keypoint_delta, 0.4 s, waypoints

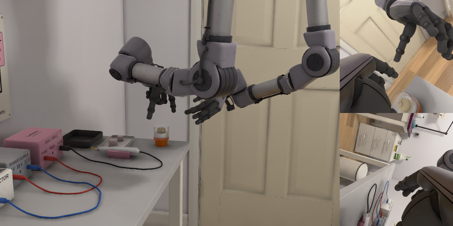R 73 350 1444, -89 40 -21, 21 -4 -98, 96, tips 15 -12 123, 26 106 124, 5 106 125, -16 106 122, -40 102 103. L -28 336 1424, 0 100 0, -56 0 -83, 71, tips 15 12 123, 26 -104 124, 5 -44 75, -11 -40 66, -27 -37 60. Base. Camera 455, 0 23 97, 100 0 0

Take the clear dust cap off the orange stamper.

R500500500501500501500500501t500500500i500500500m500500500r500500500l500500500 L500500500503500505497499497t500500500i500500500m500500500r500500500l500500500 B523497460
